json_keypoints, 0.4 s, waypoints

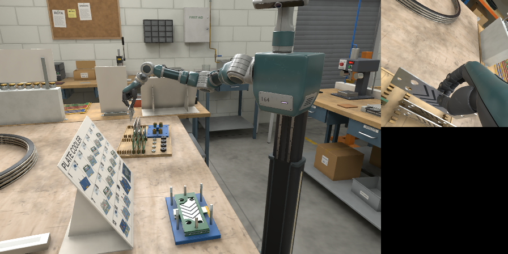R 219 -772 183, -2 -1 -100, 75 -66 -1, 0, tips 15 42 124, 23 54 125, 7 54 125, -10 42 56, -22 42 51. Base. Camera 1009 479 545, -67 -67 -32, -71 71 0
{"arm": {"points": [221.2, -770.8, 302.9, 211.3, -765.0, 183.0, 226.3, -778.2, 182.8], "thumb": [15.3, 42.1, 123.9], "index": [23.5, 53.9, 125.4], "middle": [6.8, 54.4, 124.9], "ring": [-10.4, 42.1, 55.9], "little": [-21.9, 41.8, 50.6]}, "base": [0.0, 0.0, 0.000]}

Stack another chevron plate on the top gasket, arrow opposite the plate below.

{"arm": {"points": [307.4, -652.3, 297.5, 272.1, -629.0, 184.8, 286.7, -641.5, 179.4], "thumb": [17.2, 57.5, 117.7], "index": [21.6, 45.0, 121.7], "middle": [5.9, 46.4, 121.0], "ring": [-10.1, 42.0, 56.1], "little": [-21.5, 41.8, 50.5]}}
